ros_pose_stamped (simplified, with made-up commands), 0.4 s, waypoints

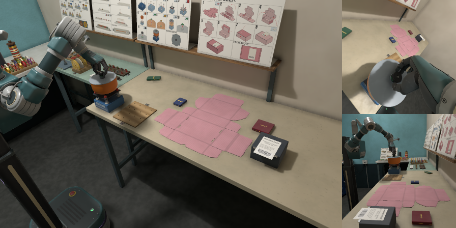R 520 -56 230, 0 0 -100, 36 -93 0, 34, tips 15 22 125, 24 70 125, 6 71 126, -10 43 56, -22 42 51. Base. Camera -202 -1177 834, 60 53 -60, 60 -79 -9
pose: {position: {x: 0.5198, y: -0.0564, z: 0.2296}, orientation: {x: -0.983, y: -0.182, z: -0.002, w: 0.000}}
gripper: {position: 0.0342}
thumb: {thumb_x: 0.0146, thumb_y: 0.0215, thumb_z: 0.1247}
index: {index_x: 0.0244, index_y: 0.0705, index_z: 0.1253}
middle: {middle_x: 0.0058, middle_y: 0.0711, middle_z: 0.1255}
ring: {ring_x: -0.0100, ring_y: 0.0430, ring_z: 0.0559}
little: {little_x: -0.0217, little_y: 0.0417, little_z: 0.0508}
base: {forward: 0.0000, left: 0.0000, turn_left: 0.000}

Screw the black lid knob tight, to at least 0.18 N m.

pose: {position: {x: 0.5196, y: -0.0561, z: 0.2298}, orientation: {x: -0.797, y: -0.603, z: 0.000, w: 0.002}}
gripper: {position: 0.0362}
thumb: {thumb_x: 0.0149, thumb_y: 0.0195, thumb_z: 0.1247}
index: {index_x: 0.0244, index_y: 0.0708, index_z: 0.1253}
middle: {middle_x: 0.0058, middle_y: 0.0715, middle_z: 0.1255}
ring: {ring_x: -0.0100, ring_y: 0.0407, ring_z: 0.0603}
little: {little_x: -0.0218, little_y: 0.0395, little_z: 0.0550}
base: {forward: 0.0007, left: -0.0006, turn_left: 0.000}
